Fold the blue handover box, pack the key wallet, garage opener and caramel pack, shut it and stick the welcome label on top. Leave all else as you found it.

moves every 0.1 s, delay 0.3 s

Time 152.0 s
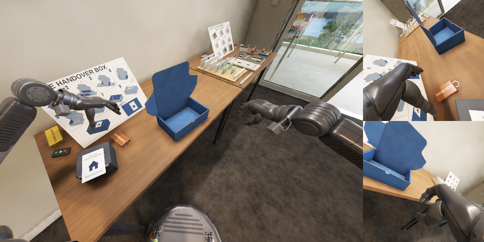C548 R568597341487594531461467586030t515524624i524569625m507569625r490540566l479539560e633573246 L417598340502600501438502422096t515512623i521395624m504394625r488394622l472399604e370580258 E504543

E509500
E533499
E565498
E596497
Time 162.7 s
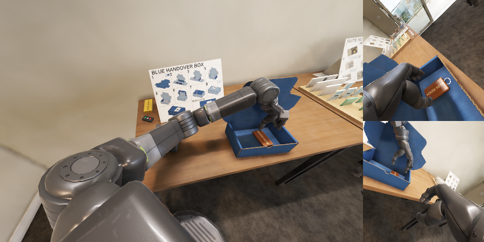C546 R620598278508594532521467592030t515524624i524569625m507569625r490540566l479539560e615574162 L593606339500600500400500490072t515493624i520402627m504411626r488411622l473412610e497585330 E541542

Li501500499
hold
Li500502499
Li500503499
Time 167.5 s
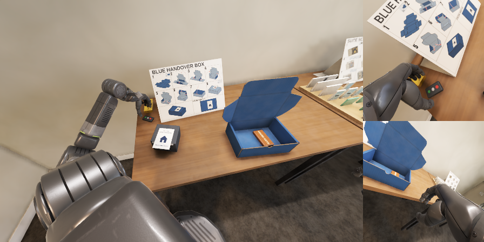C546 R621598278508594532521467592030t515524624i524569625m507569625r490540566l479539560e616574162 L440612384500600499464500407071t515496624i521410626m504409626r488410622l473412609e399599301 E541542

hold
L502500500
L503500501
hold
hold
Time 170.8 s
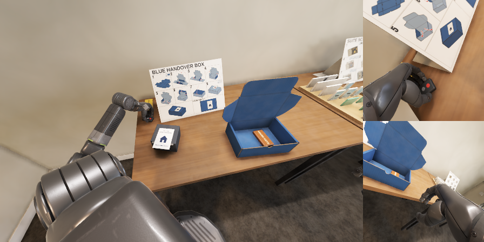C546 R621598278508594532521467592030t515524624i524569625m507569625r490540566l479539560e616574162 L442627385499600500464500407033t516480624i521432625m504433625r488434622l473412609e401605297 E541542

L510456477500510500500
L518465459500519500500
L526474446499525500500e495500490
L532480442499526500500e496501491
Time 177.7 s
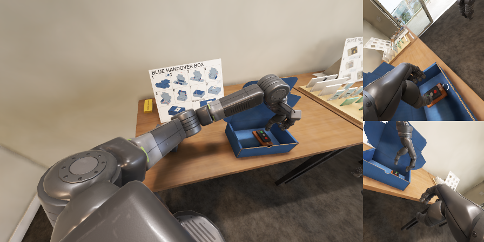C545 R620598278508594532521467592030t515524624i524569625m507569625r490540566l479539560e615574162 L595603334500600501400500491049t515485625i521422626m504421626r488422622l472409609e499584330 E541542

Ll500505500
L485498498t500505500i500495500m500495500r500494500l500498500
L460496495t500511500i500489500m500489500r500489500l500492499e469510514
L439495493t500516500i500484500m500484500r500484500l500488497
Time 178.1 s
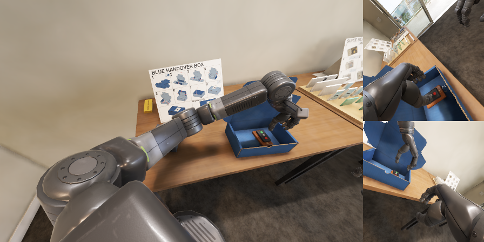C545 R620598278508594532521467592030t515524624i524569625m507569625r490540566l479539560e615574162 L595602333500600500400500491048t515485625i521422626m504421626r488422622l472416609e499584329 E541542

L431494492t500516500i500484500m500485500r500485499l500489496
L431494491l500494497
L431494491
L432495492r500498500
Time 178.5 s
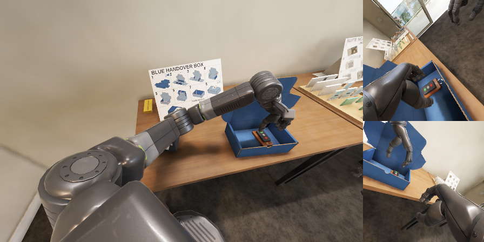C546 R620598278508594532521467592030t515524624i524569625m507569625r490540566l479539560e615574162 L576600331501600501400501491079t515500625i521406626m504406626r488406622l472405607e483589335 E541542

L431495492
L430495494
L431495497
L432497503
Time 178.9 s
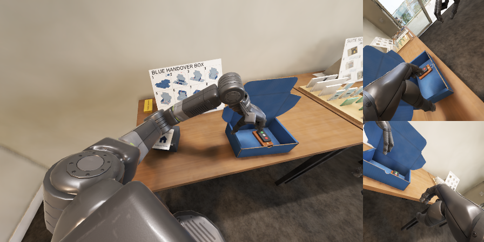C545 R620598278508594532521467592030t515524624i524569625m507569625r490540566l479539560e615574162 L549598328501600501400501490089t515505625i521401626m504402626r488401621l472401605e461592338 E541542

L432499508500500501500
L437500513501500501500
L445501515
L452502517501499501500
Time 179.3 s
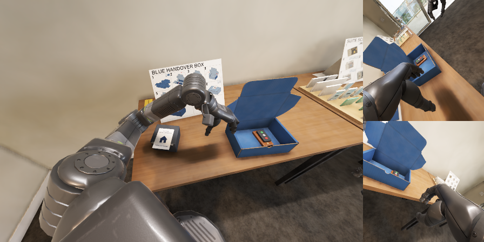C545 R621598278508594532521467592030t515524624i524569625m507569625r490540566l479539560e615574162 L526597328501600501400501490089t515505625i521401626m504402626r488401621l472401605e432589336 E541542

L462502514
L472501511
L479500508
L482500507501500501500
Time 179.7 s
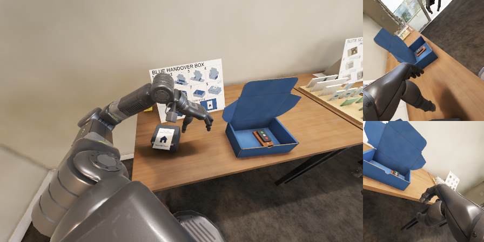C545 R621598278508594532521467592030t515524624i524569625m507569625r490540566l479539560e616574162 L503598335500600503401500489089t515505625i521401626m504402626r488401621l472401605e406574327 E541542

L482501508
L482501508
L479501509
L466501514501500501500
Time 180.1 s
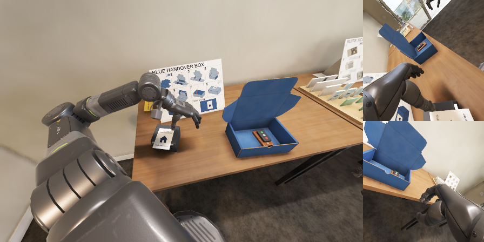C545 R621598278508594532521467592030t515524624i524569625m507569625r490540566l479539560e615574162 L496598337500600504401500490089t515505625i521401626m504402626r488401621l472401605e399572321 E541542

L450502520502499501500
L440503523502499501500
L437504524502499501500
L437504526502499501500
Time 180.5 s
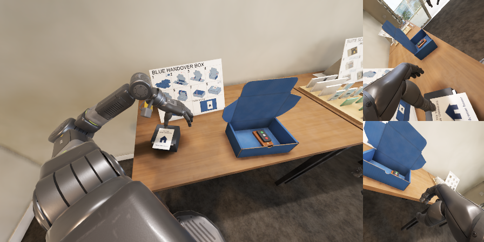C545 R621598278508594532521467592030t515524624i524569625m507569625r490540566l479539560e615574162 L485598342500600505401500489089t515505625i521401626m504402626r488401621l472401605e398588312 E541542

L438504527502500501500
L442504532502500502500
L446505538503499502500
L456507546503499502500
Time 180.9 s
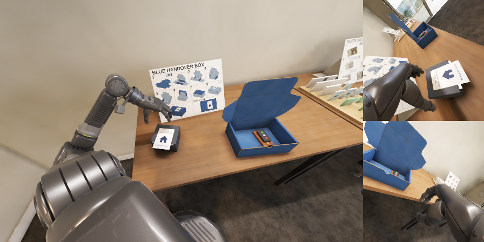C545 R621598278508594533521467592030t515524624i524569625m507569625r490540566l479539560e616574162 L460600352500600508401501488089t515505625i521401626m504402626r488401621l472401605e397598301 E541542

L466509551503499501500
L476509556503499501500
L483509559504499502500
L487510561504499502500
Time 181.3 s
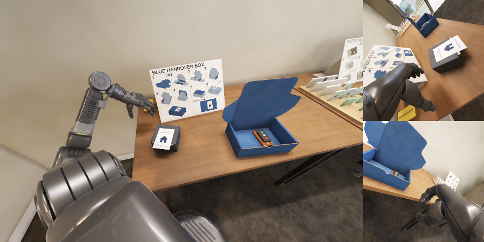C545 R621598278508594532521467592030t515524624i524569625m507569625r490540566l479539560e616574162 L440603368499599511401501487089t515505625i521401626m504402626r488401621l472401605e397595303 E541542

L489510561504499501500
L494509552
L499507542
L503506535502499501500e517481525
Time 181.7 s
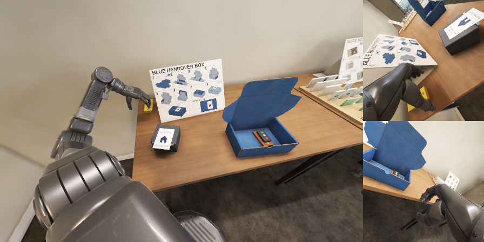C546 R621598278508594532521467592030t515524624i524569625m507569625r490540566l479539560e616574162 L432608393498599514401501486089t515505625i521401626m504402626r488401621l472401605e399583315 E541542

L505506531
L506506529
L507505526
L506502517
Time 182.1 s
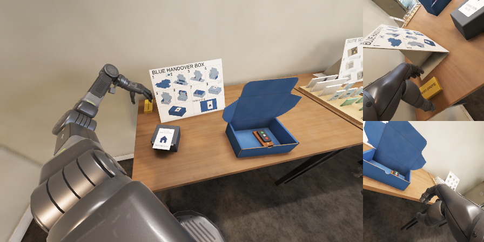C546 R621598278508594532521467592030t515524624i524569625m507569625r490540566l479539560e616574162 L432611407498599515401500485089t515505625i521401626m504402626r488401621l472401605e405575325 E541542

hold
hold
hold
hold
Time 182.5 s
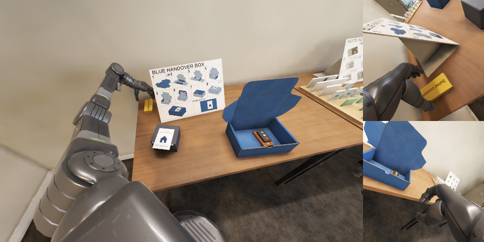C546 R621598277508594532521467592030t515524624i524569625m507569625r490540566l479539560e616574162 L435613415498599516401500485089t515505625i521401626m504402626r488401621l472401605e414575332 E541542

L501498500
L501500499t500498500i500501500m500502500r500503500l500514504
L502511497501500500500t500496500i500504500m500504500r500506500l500516504
L503523496l501514503
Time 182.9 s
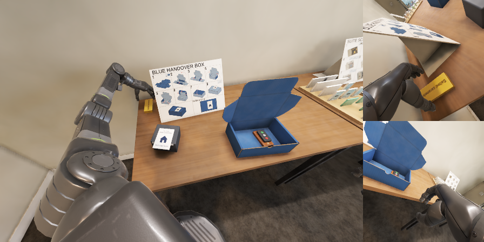C546 R621598278508594532521467592030t515524624i524569625m507569625r490540566l479539560e616574162 L435613415498599516401500485089t515505625i521401626m504402626r488401621l472401605e414575332 E541542

L503527497t500497500i500503500m500504500r500506500l501508501
L502524498t500497500i500503500m500504500r500506500l500506500
L501522499t500497500m500504500r500505500l500505500
L500520499501501501500t500497500i500503500m500504500r500505500l500505500
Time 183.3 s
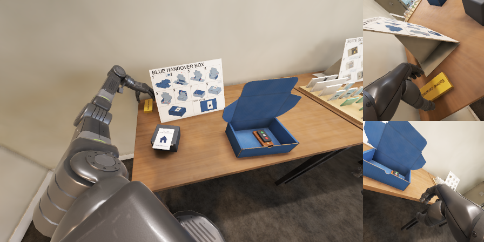C546 R621598278508594532521467592030t515524624i524569625m507569625r490540566l479539560e616574162 L435621415498598517401500485080t515501625i521405626m504406626r488407621l473418609e413578330 E541542

L500512499t500497500i500503500m500505500r500505500l500506500
L500504499500500500500t500497500m500505500r500505500
Li500503500m500505500r500505500l500505500
Lt500497500i500503500m500505500r500505500l500505500
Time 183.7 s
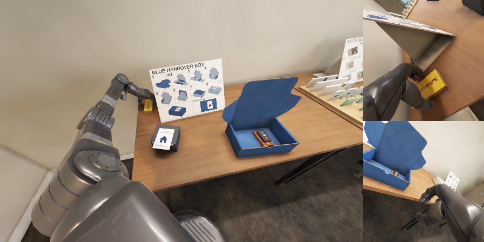C546 R621598278508594532521467592030t515524624i524569625m507569625r490540566l479539560e616574162 L435629414497598518401500486072t515497625i521409626m504411626r488414621l473425609e414581330 E541542

Lm500505500r500505500l500505500
Lt500497500i500503500m500506500r500505500l500505500
Lt500497500i500503500m500506500r500505500l500505500
Lt500497500m500506500r500499500l500505500
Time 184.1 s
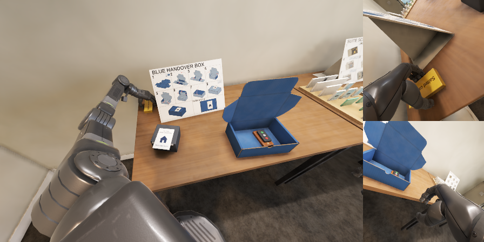C546 R621598278508594532521467592030t515524624i524569625m507569625r490540566l479539560e616574162 L435629414497598517401500485065t515494625i521412626m504417626r488419621l472431609e414581330 E541542

Lt500496500i500503500m500506500r500498500l500505500
Lt500496500i500503500m500503500l500505500
Lt500501499m500501499l500505500
Li500504500l500505500
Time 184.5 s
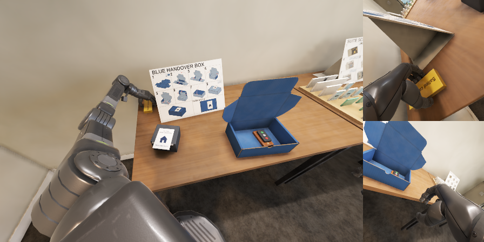C546 R621598278508594532521467592030t515524624i524569625m507569625r490540566l479539560e616574162 L435629414497598517401500485057t515491625i521415626m504424626r488421621l472438609e414581330 E541542

Li500504499l500505500
Li500504500l501505500
Li501505500
Li501505500
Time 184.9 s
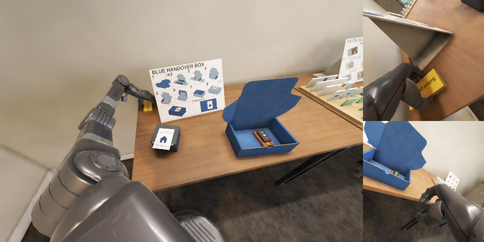C546 R621598278508594532521467592030t515524624i524569625m507569625r490540566l479539560e616574162 L435629414497598517401500485056t515492624i521419626m504424625r488420621l472443609e414581330 E541542

Li500505500
Li500506500
L501498499t500488500i500503499m500502499r500501500l499481500
L502497498t501480499i500506499m500504499r500502500l500480500
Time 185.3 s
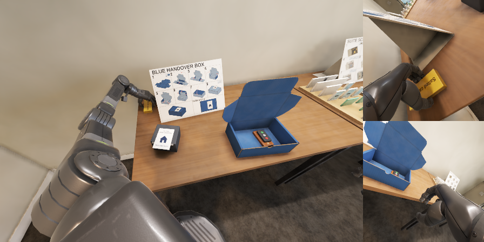C546 R621598278508594532521467592030t515524624i524569625m507569625r490540566l479539560e616574162 L435629414497598517401500485054t515493624i521424626m504424625r488420621l473447609e414581330 E541542

Lt501473497i499509498m500505499
Lt501477497i499512498r500503500
Lt501478497i499514497m501508498l500501500
Lr500503500l500501500
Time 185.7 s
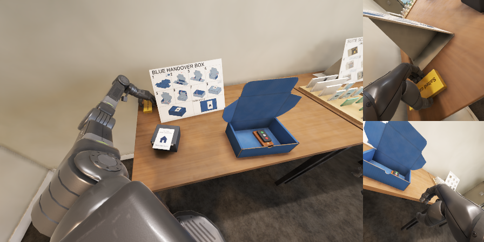C546 R621598278508594532521467592030t515524624i524569625m507569625r490540566l479539560e616574162 L436629414497598517401500485050t515489624i521424626m504424625r488422621l473429609e414581330 E541542

Lm501509498
L500489499
L500472498
L500461491
L499461479
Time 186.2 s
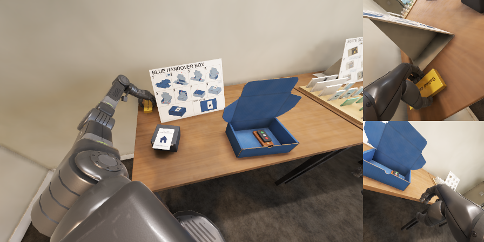C546 R621598278508594532521467592030t515524624i524569625m507569625r490540566l479539560e616574162 L436629414497598517401500485050t515489624i521424625m504424625r488424622l473429609e414581330 E541542

L499466469e472499477
L500471462499501500500e478511475
L501476457497502500500e484519475
L503479452495503500500e485516476
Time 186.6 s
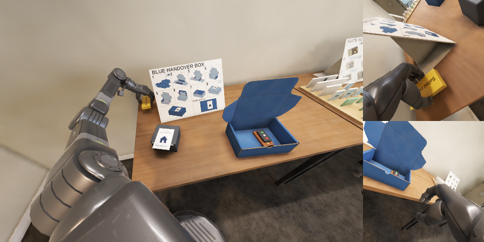C546 R621598278508594532521467592030t515524624i524569625m507569625r490540566l479539560e616573162 L435615409497598518401500485050t516489624i521424625m504424625r488424622l473429609e405577324 E541542

L508480445491505499500e487513478
L517483440489506499500
L530487441489506499500
L543492446492505500500
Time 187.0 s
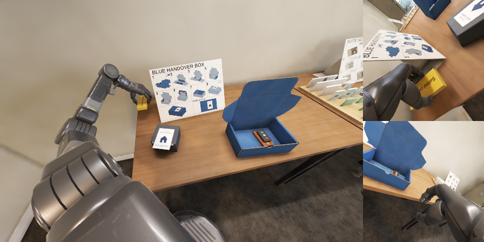C546 R621598278508594532521467592030t515524624i524569625m507569625r490540566l479539560e616574162 L436606392498599514401500488050t516489624i521424625m504424625r488424622l473429609e399584315 E541542

L552497453495503500500
L558500458
L561501461499500499500e503505500
L563502462e503499505
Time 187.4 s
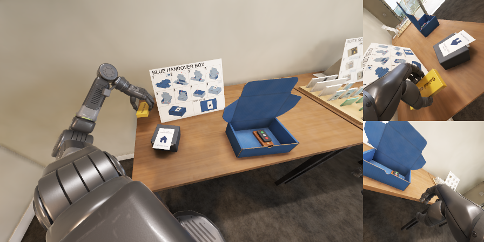C546 R621598278508594532521467592030t515524624i524569625m507569625r490540566l479539560e616574162 L452601367499600502400499496050t516489624i521424625m504424625r488424622l473429609e398590310 E541542

L562502463e508499511
L563502463t500477497i500513498r500502500e511495517
L563501464501500499500e512486524
L561501466e515482529
